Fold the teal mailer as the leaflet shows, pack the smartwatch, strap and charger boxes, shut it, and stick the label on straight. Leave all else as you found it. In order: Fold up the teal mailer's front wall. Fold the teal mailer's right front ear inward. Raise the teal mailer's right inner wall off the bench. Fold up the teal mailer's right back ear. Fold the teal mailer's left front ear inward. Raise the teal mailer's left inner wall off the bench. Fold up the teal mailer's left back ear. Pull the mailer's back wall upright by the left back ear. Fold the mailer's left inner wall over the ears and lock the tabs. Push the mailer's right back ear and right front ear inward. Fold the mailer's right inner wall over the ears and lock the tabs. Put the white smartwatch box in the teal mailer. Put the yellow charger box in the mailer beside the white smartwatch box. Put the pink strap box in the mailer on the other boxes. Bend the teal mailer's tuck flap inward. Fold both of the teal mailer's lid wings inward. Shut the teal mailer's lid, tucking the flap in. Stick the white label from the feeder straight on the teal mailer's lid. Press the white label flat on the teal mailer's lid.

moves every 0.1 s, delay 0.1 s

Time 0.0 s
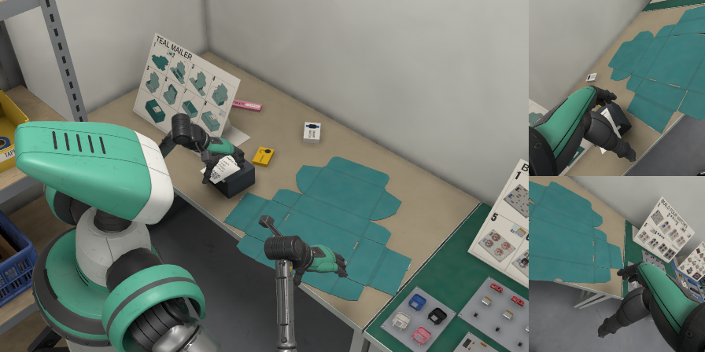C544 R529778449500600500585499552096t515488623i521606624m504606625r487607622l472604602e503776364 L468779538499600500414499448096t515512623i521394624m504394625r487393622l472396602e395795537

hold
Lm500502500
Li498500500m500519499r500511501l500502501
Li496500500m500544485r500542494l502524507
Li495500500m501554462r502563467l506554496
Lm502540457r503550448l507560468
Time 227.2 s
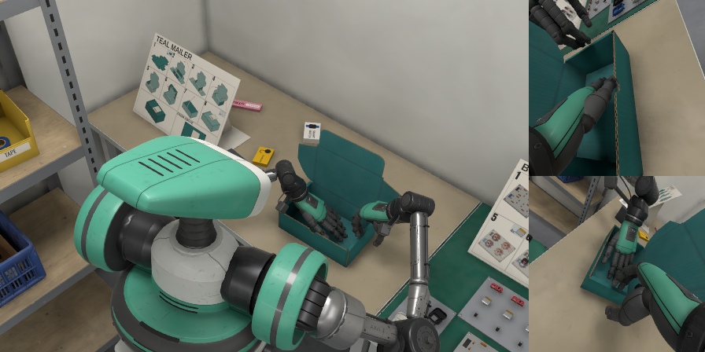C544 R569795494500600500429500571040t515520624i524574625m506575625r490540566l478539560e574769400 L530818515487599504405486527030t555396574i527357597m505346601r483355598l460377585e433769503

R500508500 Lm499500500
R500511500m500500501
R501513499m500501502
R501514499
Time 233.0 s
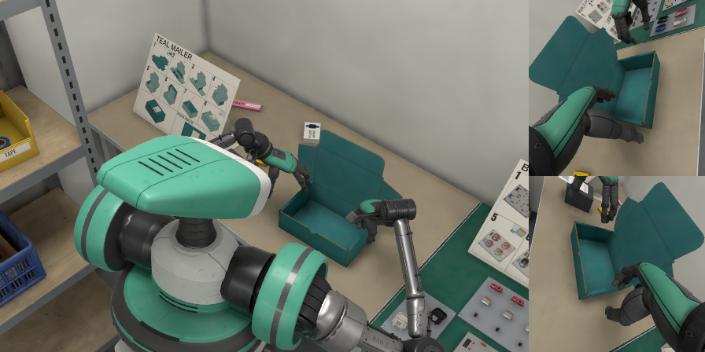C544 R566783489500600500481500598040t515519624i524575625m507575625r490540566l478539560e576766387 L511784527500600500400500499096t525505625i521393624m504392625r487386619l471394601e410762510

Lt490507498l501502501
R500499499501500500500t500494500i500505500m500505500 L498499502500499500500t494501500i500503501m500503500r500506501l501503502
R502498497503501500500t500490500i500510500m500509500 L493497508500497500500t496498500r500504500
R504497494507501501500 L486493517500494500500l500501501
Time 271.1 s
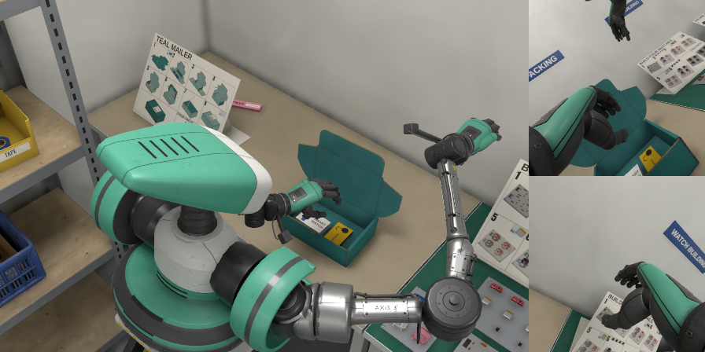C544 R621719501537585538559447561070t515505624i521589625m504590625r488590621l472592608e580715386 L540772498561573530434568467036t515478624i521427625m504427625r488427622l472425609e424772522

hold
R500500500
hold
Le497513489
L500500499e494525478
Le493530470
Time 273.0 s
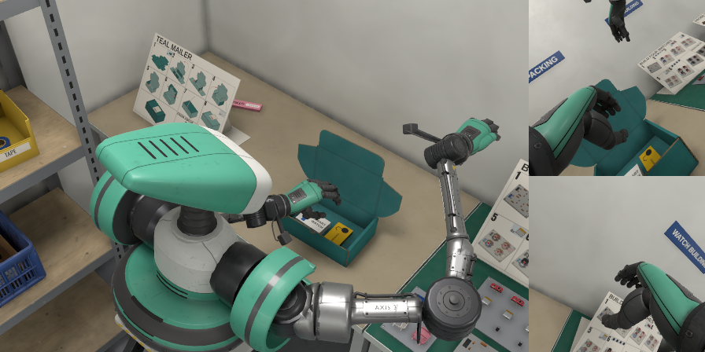C544 R620719504536585539558447561070t515505624i521589625m504590625r488590621l472592608e581715390 L539772499561573532435569467036t515478624i521427625m504427625r488427622l472425609e419792497

B513507537
B516510546
B519512554
B521514563
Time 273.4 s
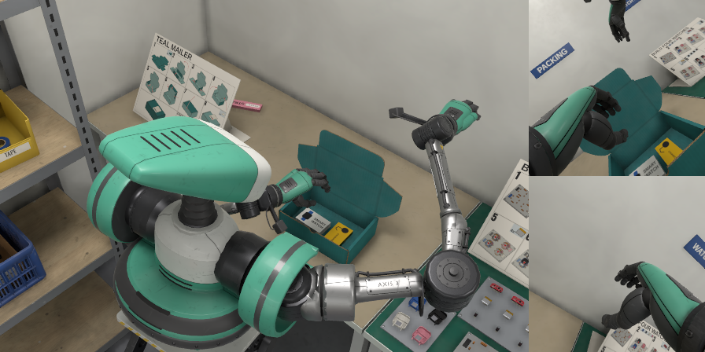C544 R611719527532585542551447568070t515505624i521589625m504590625r488590621l472592608e584715412 L531772514557573538439568460036t515478624i521427625m504427625r488427622l472425609e411792499

B523515570
B525517575
B527518580
B528519584
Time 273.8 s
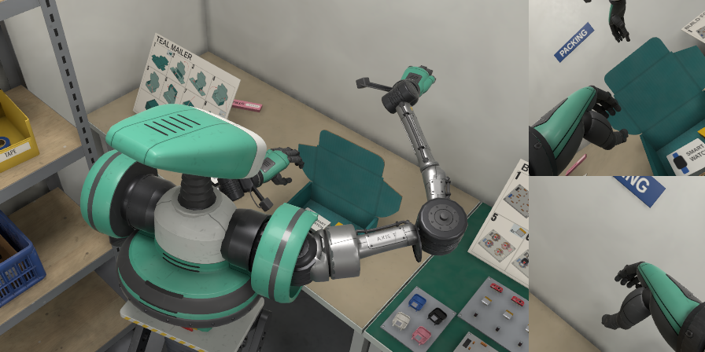C544 R588719566523585548537447576070t515505624i521589625m504590625r488590621l472592608e585715449 L512772538549573548448568449036t515478624i521427625m504427625r488427622l472425609e398792499

B529519587
B530520588
B530520589
B529520589
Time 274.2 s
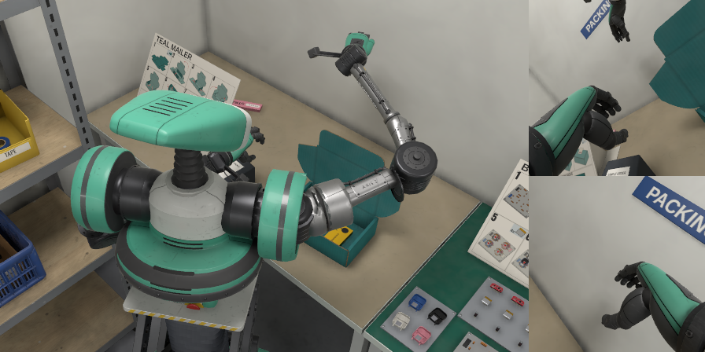C544 R551719608511585552518447583070t515505624i521589625m504590625r488590621l472592608e575715493 L484772562536573558462568438036t515478624i521427625m504427625r488427622l472425609e381792497

B529519587
B528519584
B527518579
B525517574
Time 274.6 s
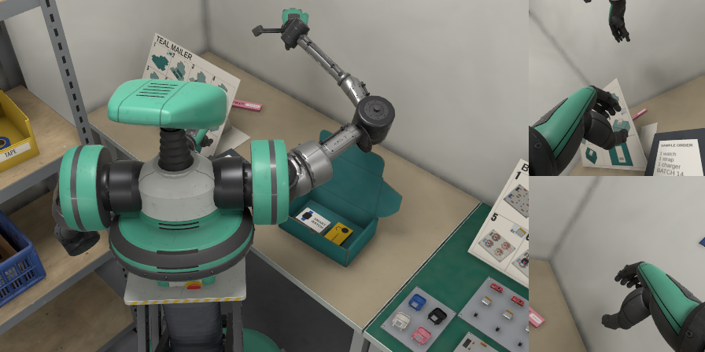C544 R504719638498585553498447585070t515505624i521589625m504590625r488590621l472592608e556715532 L450772577521573565478568430036t515478624i521427625m504427625r488427622l472425609e367792490

B523515568
B520513562
B518511554
L501499499500500500500 B516510545
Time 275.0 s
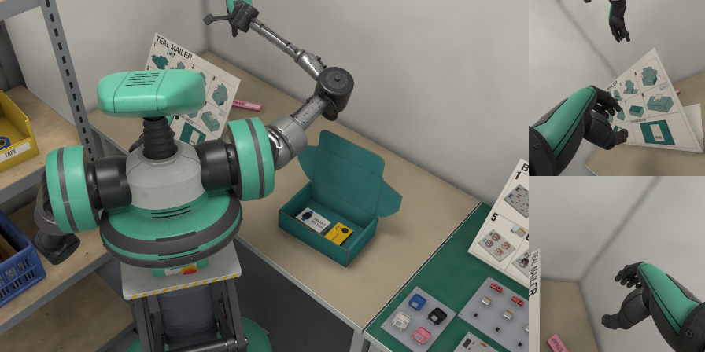C544 R464719654489585551482447583070t515505624i521589625m504590625r488590621l472592608e536715558 L422772584508573568491568428036t515478624i521427625m504427625r488427622l472425609e357792483

B513508536
B509505526
B505503516
hold
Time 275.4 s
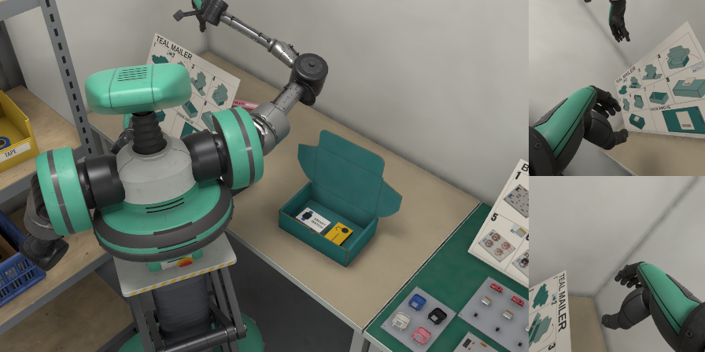C544 R443719659484585550474447581070t515505624i521589625m504590625r488590621l472592608e525715568 L408772585502573568498568427036t515478624i521427625m504427625r488427622l472425609e353792479

hold
hold
hold
hold
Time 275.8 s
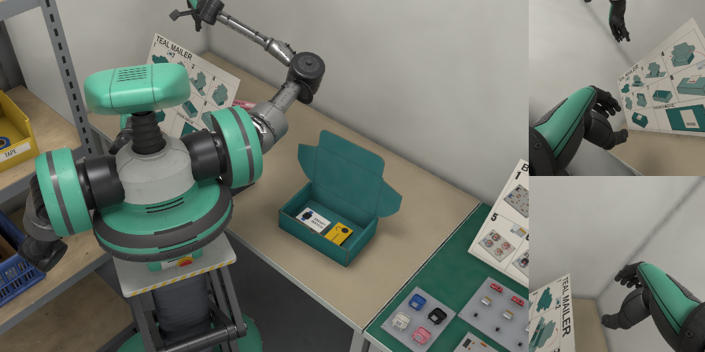C544 R442719658484585550474447581070t515505624i521589625m504590625r488590621l472592608e525715568 L407772585502573568498568427036t515478624i521427625m504427625r488427622l472425609e353792479

R506505503498502500500
R514511506496505500500
R526521511493509500500
R533527515491512500500
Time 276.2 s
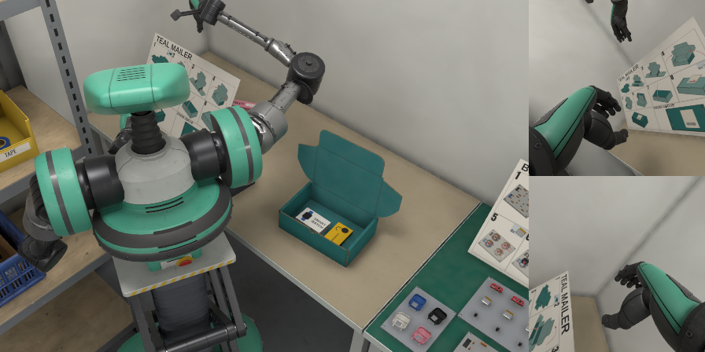C544 R446722660486587548477450584070t515505624i521589625m504590625r488590621l472592608e526716568 L407772585502573568498568427036t515478624i521427625m504427625r488427622l472425609e353792479

R538532517489514500500
R539532517488514500500
R539532517489514499500
R539532518489514499500e498501501
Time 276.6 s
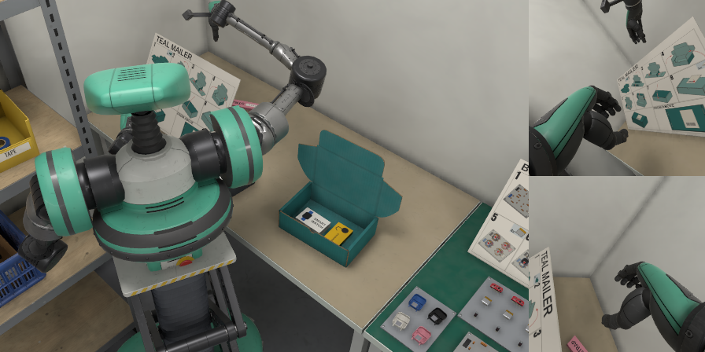C544 R461735666493593536494464593070t515505624i521589625m504590625r488590621l472592608e526718568 L407772585502573568498568427036t515478624i521427625m504427625r488427622l472425609e353792479

R539533518489514499500
R540532518489514499500
R540534518489514499500
R539533518489514500500
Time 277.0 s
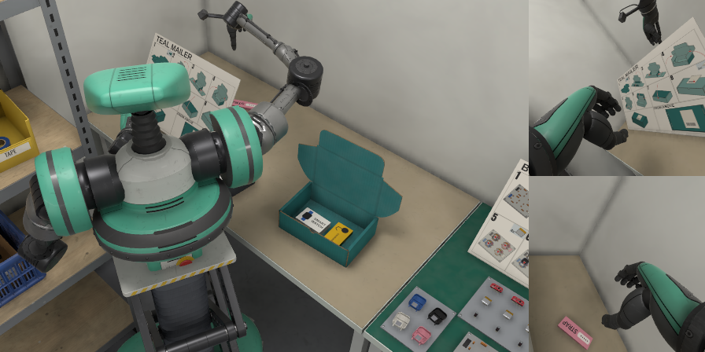C544 R477748673500598521512479597070t515505624i521589625m504590625r488590621l472592608e523719570 L407772585502573568498568427036t515478624i521427625m504427625r488427622l472425609e353792479

R535534514489512500500
R529536509490510501500
R519540501492507502500
R510543494494503503500
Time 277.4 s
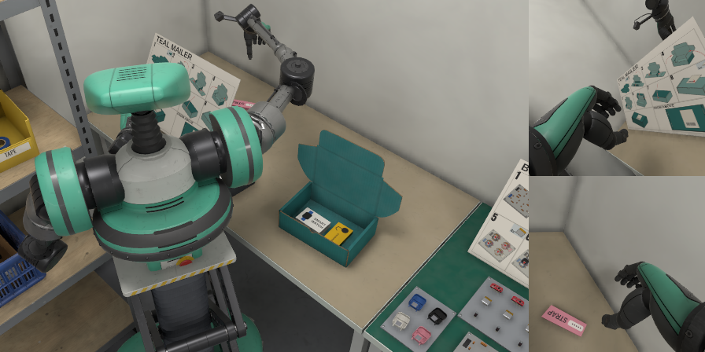C544 R490763678500600506528494596070t515505624i521589625m504590625r488590621l472592608e519723573 L407772585502573568498568427036t515478624i521427625m504427625r488427622l472425609e353792479

R504545489495501503500e507511496
R502545487496500503500e508510496
R499543488497500504500e507511496
R498541489497500503500e504512497
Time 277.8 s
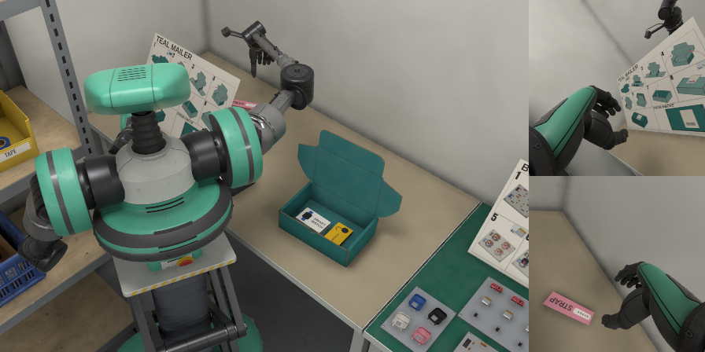C544 R492781673496600499529502596070t515505624i521589625m504590625r488590621l472592608e521728571 L407772585502573568498568427036t515478624i521427625m504427625r488427622l472425609e353792479

R496537492e500511499
R494533494e498509500
R493530495
R494527495501500500500
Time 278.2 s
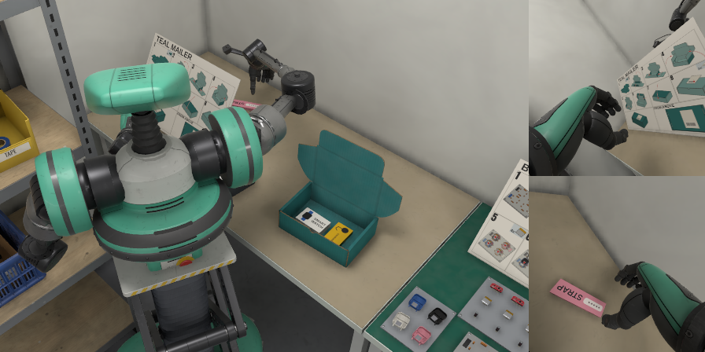C544 R490796670494600497529505596070t515505624i521589625m504590625r488590621l472592608e521732571 L407772585502573568498568427036t515478624i521427625m504427625r488427622l472425609e353792479

R496522496
R497515497
hold
hold
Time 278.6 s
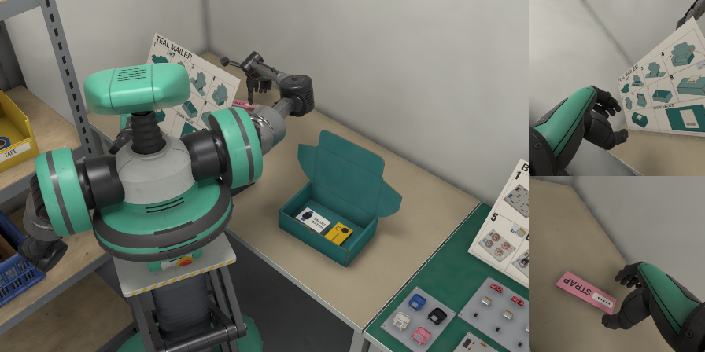C544 R489804669494600498529504596070t515505624i521589625m504590625r488590621l472592608e520734571 L407772585502573568498568427036t515478624i521427625m504427625r488427622l472425609e353792479

hold
R500500500
hold
R499501500501500500500t500505500i500494500m500495500r500495500l500494501
R498503500
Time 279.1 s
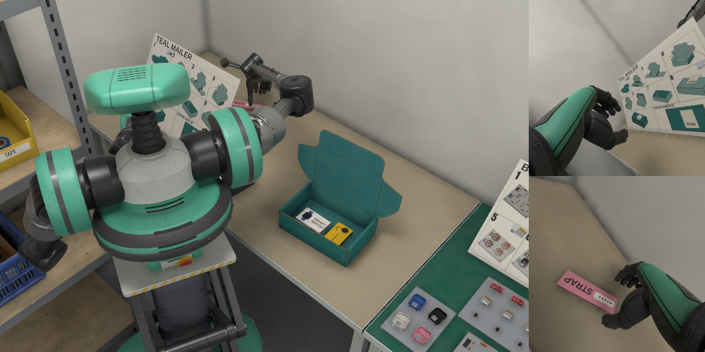C544 R488804669494600498529503596068t515505624i521588625m504588625r488589622l472590609e520734571 L407772585502573568498568427036t515478624i521427625m504427625r488427622l472425609e353792479

R496508499501500499500m500495500r500495500
R494512500502500498500t500504500i500498500m500499500
R493514500t500511500i500494500m500497500
R495515500502500499500t500501500i500500501m500499500
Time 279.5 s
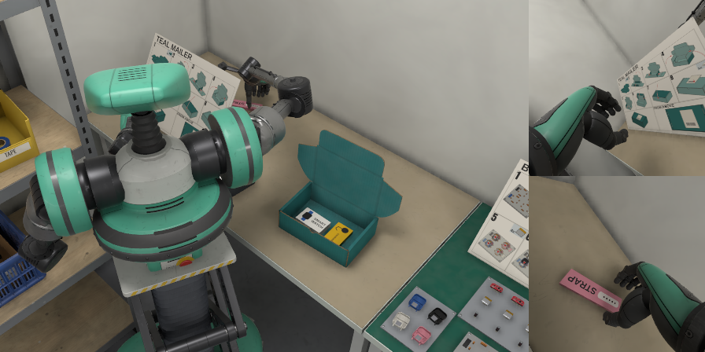C544 R486809669496600500529501596055t515513624i521582625m504584625r488584622l472586609e519736572 L407772585502573568498568427036t515478624i521427625m504427625r488427622l472425609e353792479

R498514499i500502500
R499513499t500495500i500503500
R499510500
R500508500
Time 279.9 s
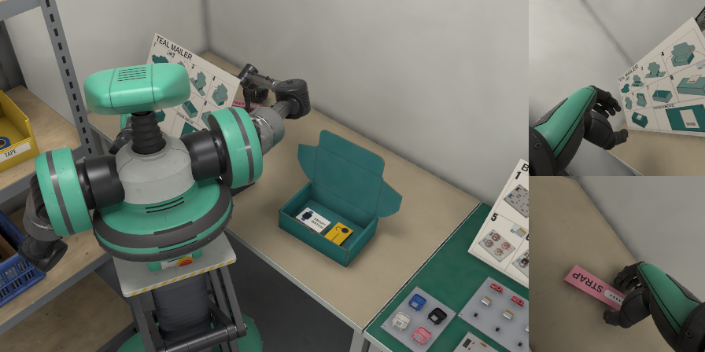C544 R486814669496600501529500596057t515511625i521583625m504583625r488584622l472586609e517738573 L407772585502573568498568427036t515478624i521427625m504427625r488427622l472425609e353792479

R500505500
hold
Rm500501501
hold
Rm500502501
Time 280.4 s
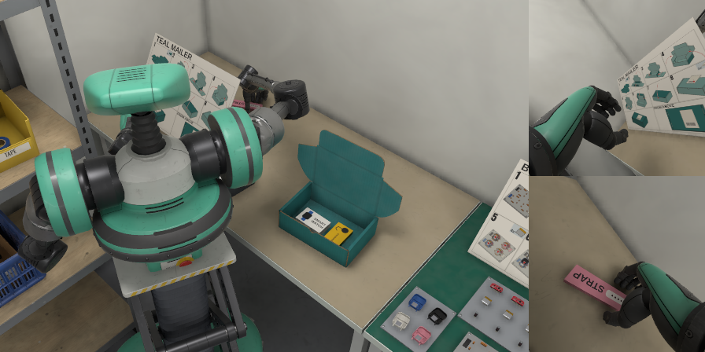C544 R486814670497600502529499596057t515511624i521583625m504582625r488584622l472586609e517739573 L407772585502573568498568427036t515478624i521427625m504427625r488427622l472425609e353792479

Rt500503500i500497500m500498501r500497500l500497500
R501504499t500508500i500492500m500492501r500492500l500492500
R501503499t500512500i500488500m500488501r500488500l500488500
R500503499t500511500i500488500r500488500l500489500
R500502498t500509500i500494500m500487500r500495500l500496500
Rt500503500i500496500m500493499r500495500l500496500
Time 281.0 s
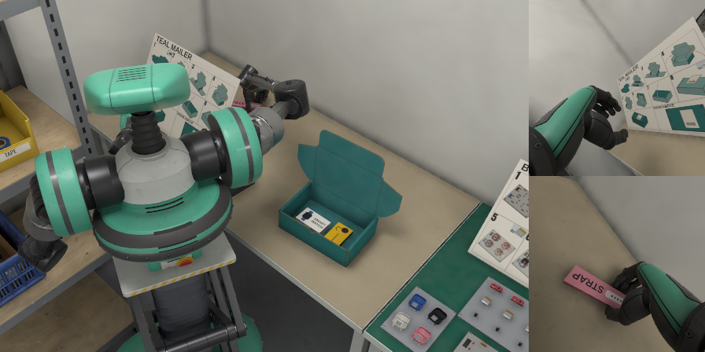C544 R486814670497600502529499596037t515521625i521570626m504577626r488571622l472572609e517738573 L407772585502573568498568427036t515478624i521427625m504427625r488427622l472425609e353792479

Rt500498500i500499500m500493499r499500500
Rt500504499i500496499m500499499r500499500l500495500
Rt501512497i500493498m500499499r500498500
Rt501519495i499491497m501497499r500497499
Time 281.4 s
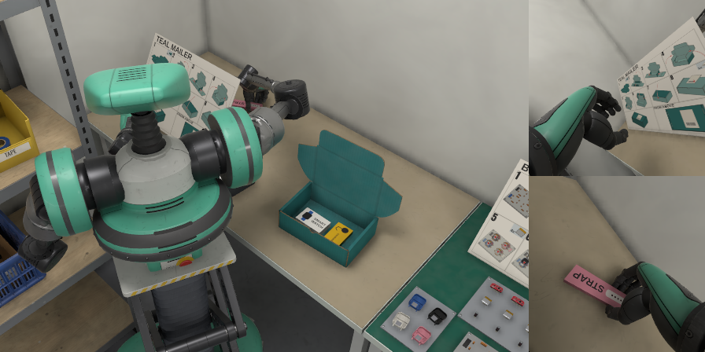C544 R486814670497600502529499596034t515522625i521569626m504571625r487571622l472568609e517738573 L407772585502573568498568427036t515478624i521427625m504427625r488427622l472425609e353792479

Ri499490498
Rr500497499
Ri500489498
hold
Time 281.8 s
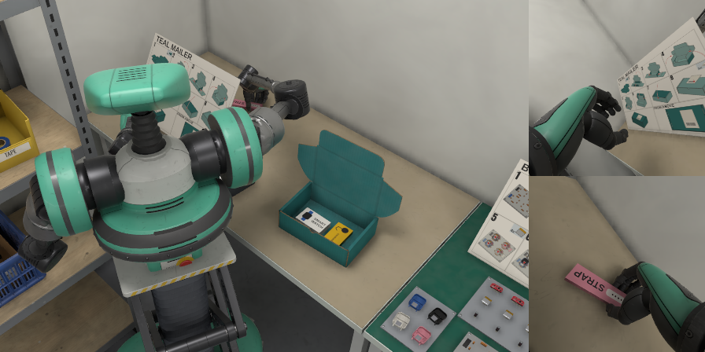C544 R486814669496600502529499596031t515524624i521570626m504571625r487570622l472567609e517738572 L407772585502573568498568427036t515478624i521427625m504427625r488427622l472425609e353792479

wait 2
R501497500
R502493500499500500500
R505485501498500500500
R507479502498500501500
R508474502498500501500
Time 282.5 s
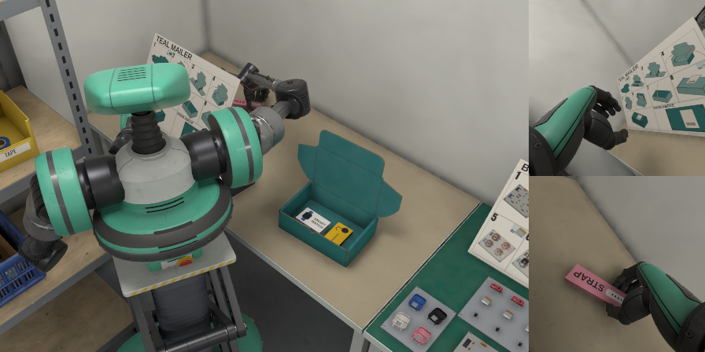C544 R487810670497600500529501596031t515524624i521570626m504571625r487570622l472567609e519737572 L407772585502573568498568427036t515478624i521427625m504427625r488427622l472425609e353792479

R508472502498500501500e505487499
R508467504498500500500
R508462505
R506457506
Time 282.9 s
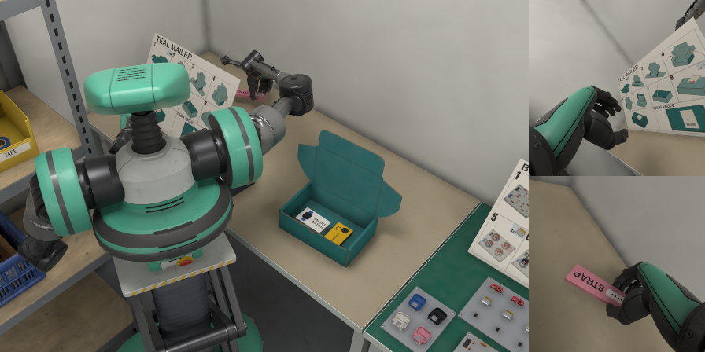C544 R490798671496600498529503596031t515524624i521570626m504571625r487570622l472567609e521732572 L407772585502573568498568427036t515478624i521427625m504427625r488427622l472425609e353792479

R505454506
R501450507502499498500
R499448507504498497500
R496445508506498497500e499482501
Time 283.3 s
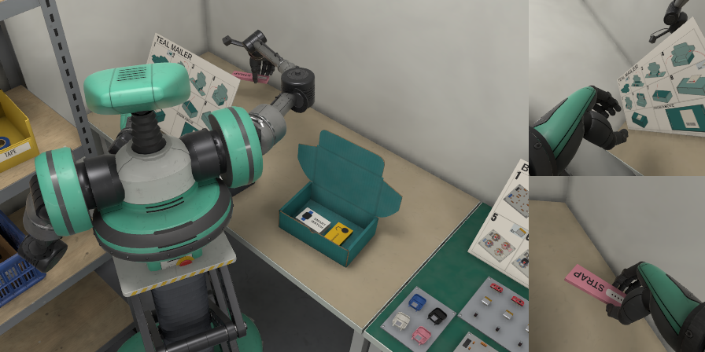C544 R492780673497600499528502596031t515524624i521570626m504571625r487570622l472567609e521726571 L407772585502573568498568427036t515478624i521427625m504427625r488427622l472425609e353792479

R495446507506498497500e498481501
R488449504507496497500
R482456500507493498500
R471464494508489499500
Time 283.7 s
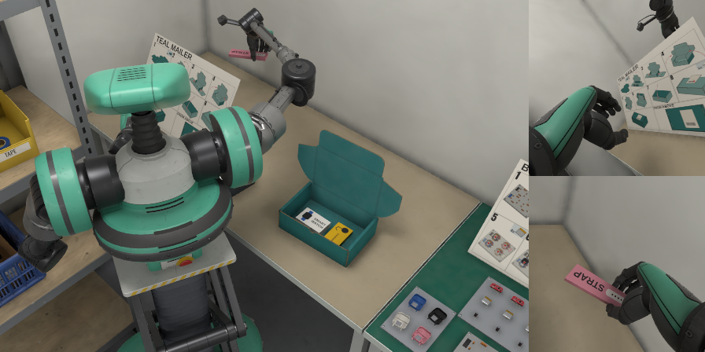C544 R488759676501600508524492597031t515524624i521570626m504571625r487570622l472567609e521720571 L407772585502573568498568427036t515478624i521427625m504427625r488427622l472425609e353792479

R462473488508485500500
R455477483509483501500
R454479482509482502500
R453479482509481502500e505496497
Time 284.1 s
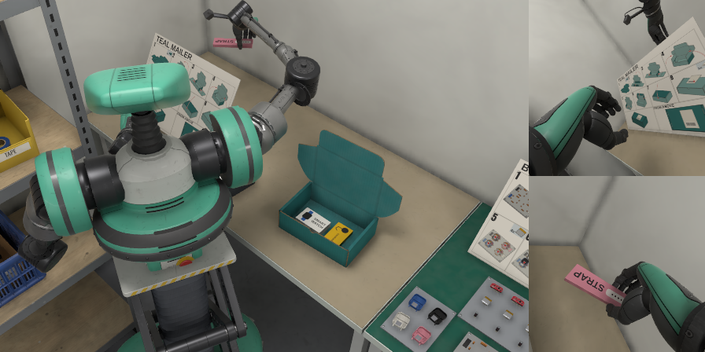C544 R473748671498598520504480598031t515524624i521570626m504571625r487570622l472567609e524720569 L407772585502573568498568427036t515478624i521427625m504427625r488427622l472425609e353792479

R453480483509481501500t500515497m499498500r501497499e503494497
R454479483509481501500e501497499
R454478483509482502500e499497500
R455480483509482502500
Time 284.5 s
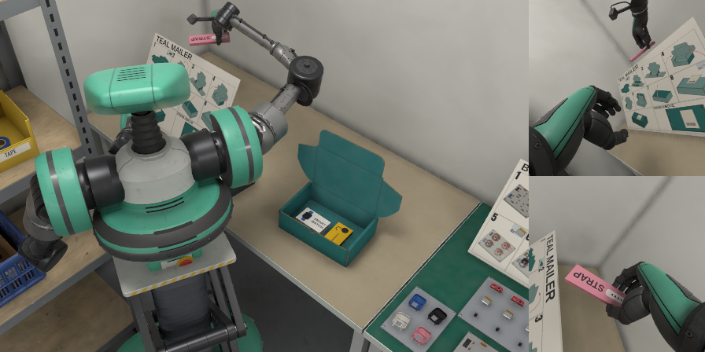C544 R454739665490594531479467592031t515524624i521569626m503571625r488570621l472567609e525718569 L407772585502573568498568427036t515478624i521427625m504427625r488427622l472425609e353792479

R456479484509482502500
R465486487507486501500
R475489491505490501500
R488494495
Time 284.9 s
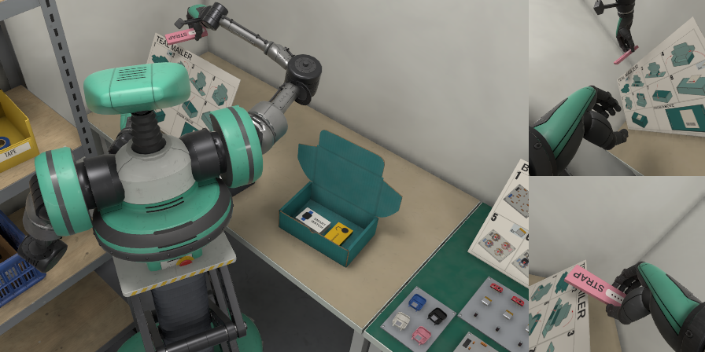C544 R438732659482590539461457581031t515524624i521569626m503571625r488570621l472567609e523717570 L407772585502573568498568427036t515478624i521427625m504427625r488427622l472425609e353792479

R496498498
hold
R500499500
hold
R500499500500499500500
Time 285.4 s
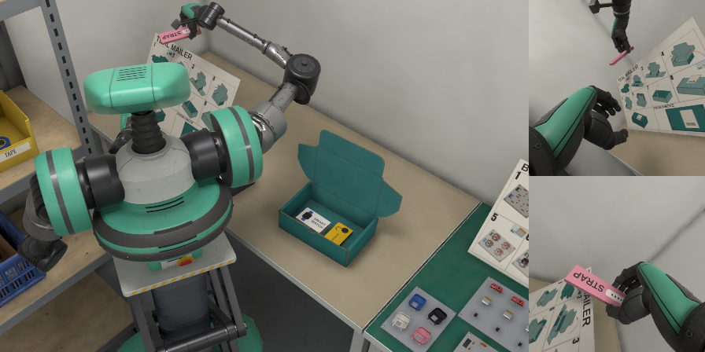C544 R436731659480590539459456580031t515524624i521569626m503571625r488570621l472567609e523717570 L407772585502573568498568427036t515478624i521427625m504427625r488427622l472425609e353792479

hold
B498499496
B494497488
B489494477
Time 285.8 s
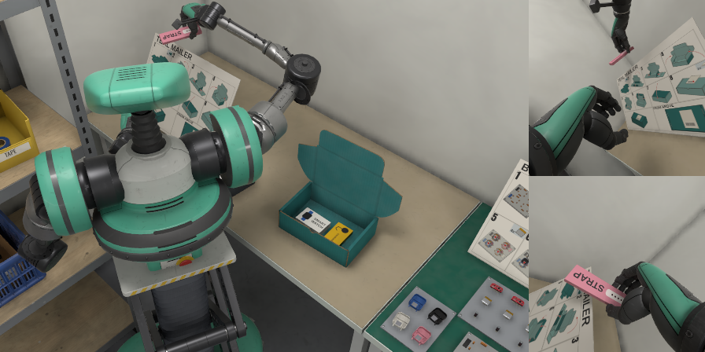C544 R439731658480590539459456580031t515524624i521569626m503571625r488570621l472567609e525717568 L409772585503573568497568427036t515478624i521427625m504427625r488427622l472425609e354792479

B484492467
B479490458
B474489450
B471487442
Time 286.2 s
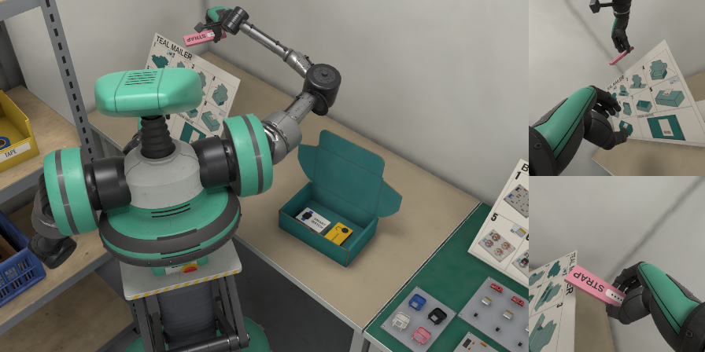C544 R465731651485590541468456584031t515524624i521569626m503571625r488570621l472567609e540717552 L428772581510573567489568428036t515478624i521427625m504427625r488427622l472425609e361792483

B467486434
B464484427
B461483422
B459482418
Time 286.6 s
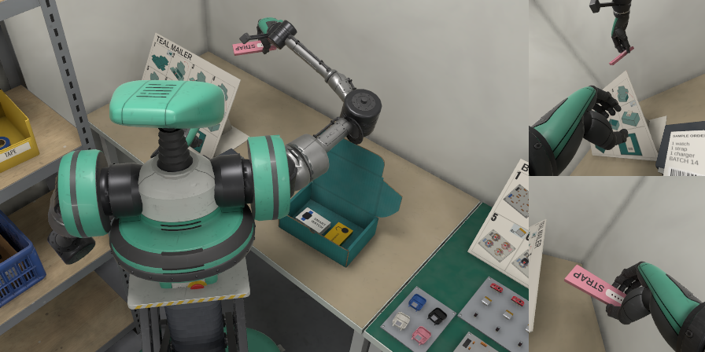C544 R509731631493590543485456589031t515524624i521569626m503571625r488570621l472567609e564717520 L459772570523573564475568431036t515478624i521427625m504427625r488427622l472425609e374792486

Rt499516496i500489497r500498500 B457482415
B456481412
B455481411
B455481411
